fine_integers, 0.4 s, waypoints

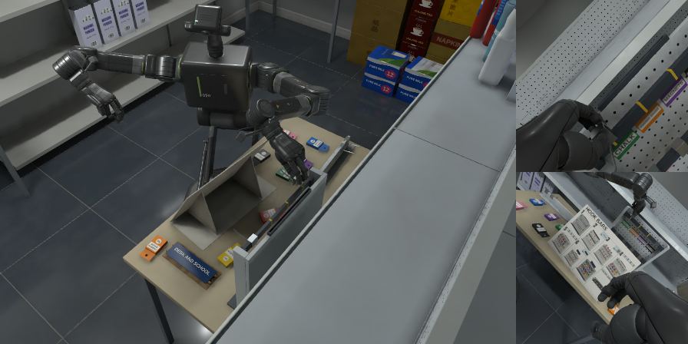R 409 -317 345, 2 8 -100, 27 96 8, 30, tips 15 37 124, 21 83 125, 0 83 126, -9 33 67, -19 34 61. L 631 369 350, 18 31 -93, -66 -67 -35, 10, tips 18 -58 116, 22 -85 126, 4 -82 127, -10 -33 67, -20 -34 60. Base. Camera 1530 378 1279, -69 -9 -71, -13 99 0
40916,-31650,34526,4356,30996,1260,3041,1531,3720,12433,2124,8265,12538,-6,8256,12603,-868,3258,6724,-1925,3419,6057,63096,36924,34977,-25763,10346,-766,992,1836,-5833,11643,2186,-8480,12643,370,-8169,12652,-953,-3257,6710,-1997,-3414,6018,0,0,0

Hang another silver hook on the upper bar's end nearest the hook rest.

40914,-31655,34525,4356,30997,1250,3035,1510,3772,12437,2192,8257,12542,-11,8273,12606,-895,3230,6787,-1862,3428,6043,63460,37582,34759,-26024,9737,-544,0,2007,-7373,10583,2163,-7448,12621,388,-7545,12562,-977,-3244,6681,-1947,-3496,6050,-6,4,1
